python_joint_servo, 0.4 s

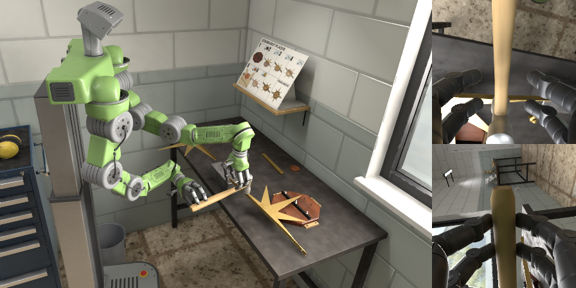R joints -51 -21 50 50 39 151 45, 406 -152 936, 43 -90 -11, 1 13 -99, 17, tips 18 -16 146, 18 17 147, -18 18 145, -18 -15 146. L joints -33 38 31 37 118 143 90, 565 -86 984, -1 11 -99, -43 90 11, 48, tips 18 32 147, 18 -32 146, -18 -31 147, -18 32 146. Torso joints 755. Base. Camera 195 -1310 1864, 19 86 -48, 98 -20 5
right.servo_j([-0.898, -0.364, 0.872, 0.880, 0.677, 2.639, 0.792])
right.gripper.move(0.017)
right.move_thumb(0.018, -0.016, 0.146)
right.move_index(0.018, 0.017, 0.147)
right.move_middle(-0.018, 0.018, 0.145)
right.move_ring(-0.018, -0.015, 0.146)
left.servo_j([-0.569, 0.671, 0.534, 0.654, 2.065, 2.498, 1.573])
left.gripper.move(0.048)
left.move_thumb(0.018, 0.032, 0.147)
left.move_index(0.018, -0.032, 0.146)
left.move_middle(-0.018, -0.031, 0.147)
left.move_ring(-0.018, 0.032, 0.146)
torso.move(0.755)
base.move(0.000, 0.000, 0.000)

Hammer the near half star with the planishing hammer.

right.servo_j([-0.899, -0.364, 0.871, 0.881, 0.675, 2.638, 0.795])
right.gripper.move(0.002)
right.move_thumb(0.018, 0.011, 0.132)
right.move_index(0.018, -0.019, 0.127)
right.move_middle(-0.018, -0.020, 0.123)
right.move_ring(-0.018, 0.018, 0.128)
left.servo_j([-0.565, 0.680, 0.463, 0.683, 2.117, 2.430, 1.623])
left.gripper.move(0.038)
left.move_thumb(0.018, 0.027, 0.147)
left.move_index(0.018, -0.027, 0.146)
left.move_middle(-0.018, -0.026, 0.147)
left.move_ring(-0.018, 0.027, 0.146)
